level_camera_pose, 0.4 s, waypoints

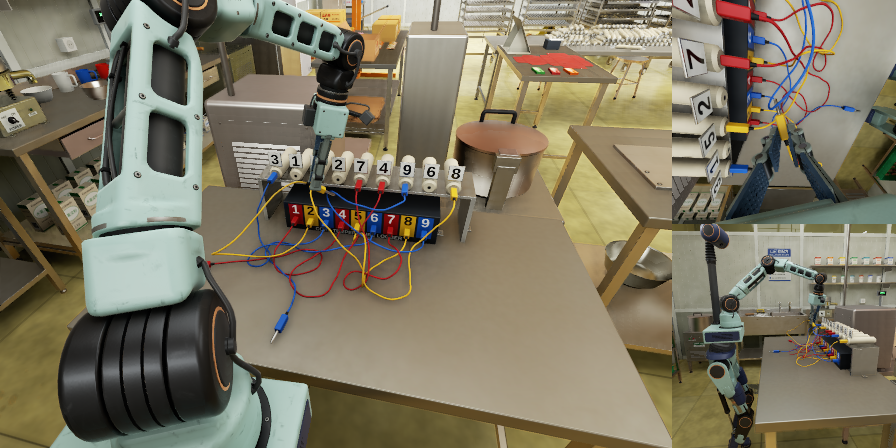R -58 394 695, -23 97 -5, 19 -1 -98, 14. Base. Camera 1465, -2 60 80, 100 3 0
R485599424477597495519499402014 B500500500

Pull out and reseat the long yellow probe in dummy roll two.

R486599424477597495519499402000
